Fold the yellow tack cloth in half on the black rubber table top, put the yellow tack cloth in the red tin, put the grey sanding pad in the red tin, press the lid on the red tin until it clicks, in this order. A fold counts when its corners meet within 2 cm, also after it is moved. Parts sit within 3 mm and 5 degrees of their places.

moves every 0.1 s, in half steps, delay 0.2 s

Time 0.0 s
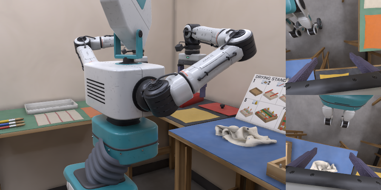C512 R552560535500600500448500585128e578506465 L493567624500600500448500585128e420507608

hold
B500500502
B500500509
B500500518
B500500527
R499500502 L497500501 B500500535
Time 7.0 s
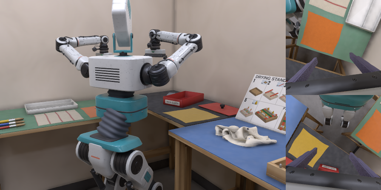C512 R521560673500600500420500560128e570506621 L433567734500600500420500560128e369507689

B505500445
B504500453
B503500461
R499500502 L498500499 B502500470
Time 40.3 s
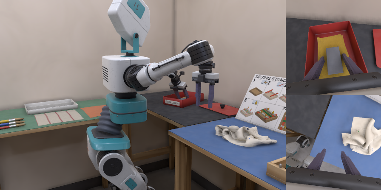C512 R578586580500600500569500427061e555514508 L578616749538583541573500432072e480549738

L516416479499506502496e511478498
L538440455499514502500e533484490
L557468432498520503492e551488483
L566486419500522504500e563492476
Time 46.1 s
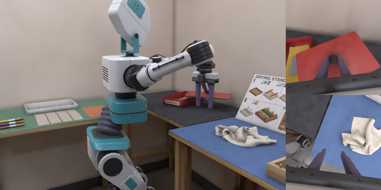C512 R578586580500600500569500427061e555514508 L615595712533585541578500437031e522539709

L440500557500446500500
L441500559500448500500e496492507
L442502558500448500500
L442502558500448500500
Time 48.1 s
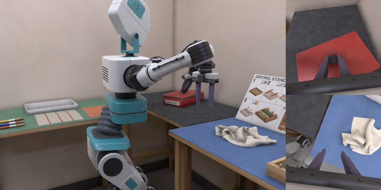C512 R578586580500600500569500427061e555514508 L577600750472585545585500552031e521542710

L500510500
L500510500
hold
hold
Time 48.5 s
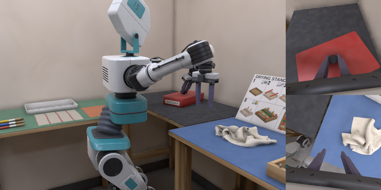C512 R578586580500600500569500427061e555514508 L577602749472585545585500552031e521543711

hold
L500516500
L500528500
L500538500
L500546500496500500500
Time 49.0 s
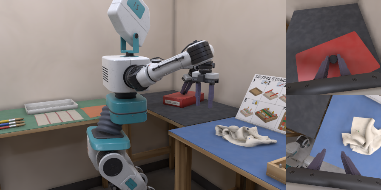C512 R577585580500600500569500427061e555514508 L577602749472584546585499552031e521544711

L500550500
L500550500
hold
hold
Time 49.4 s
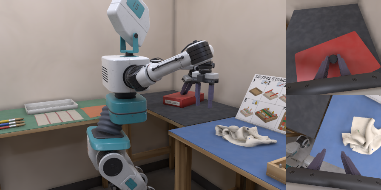C512 R577585579500600501569500427061e555514508 L577603749472584547585499553031e521545710

L500550500
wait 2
L500524500
L500504500493500500517
L500498500
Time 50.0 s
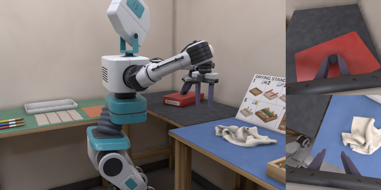C512 R577585579500600501569500427061e555514508 L577603749472584547585499553031e522545710

hold
hold
L500496500500500500507
L502478497
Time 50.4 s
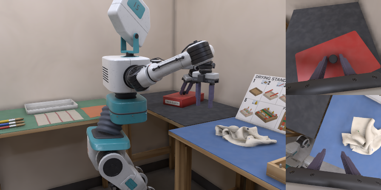C512 R578585580500600500569500427061e555514508 L577603749472585544585500553048e521545710

L503458492500500500505e498472499
Re500498500 L496442481495500497500e486462515
L485438467490500494500
L477442454485500490500
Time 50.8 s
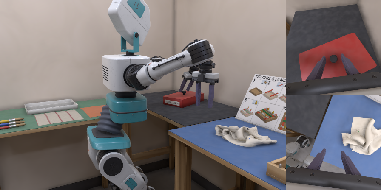C512 R578585580500600500569500428061e555513508 L577597748473585544585500553060e521542710

L473444445481500488500e453462544
L467450441481498488500e451454540
L467452441480498490500e451456533
L474462452482500491500e462462523
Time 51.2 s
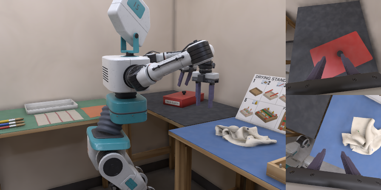C512 R578585580500600500569500427061e555513508 L572584738480592535585499552060e513534719

L481474467487500494500e473470513
L490486482492498497500
hold
hold
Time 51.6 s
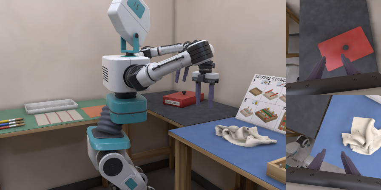C512 R578585580500600500569500427061e555513508 L567576729486596525585499553060e504525724

L498502499
hold
L500500500
hold
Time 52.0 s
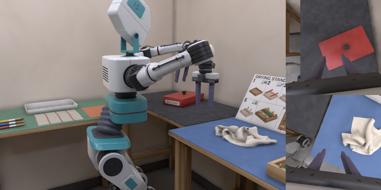C512 R578585580500600500569500427061e555513508 L567576728485596524585500553060e503525725

hold
hold
hold
hold
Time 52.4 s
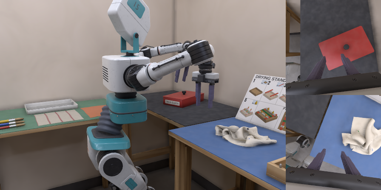C512 R578585580500600500569500427061e555513508 L567576728485596524585500553060e504525724

hold
hold
hold
hold
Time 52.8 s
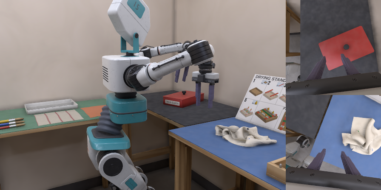C512 R578585580500600500569500427061e555513508 L567576728485596524585500553060e504525724

done
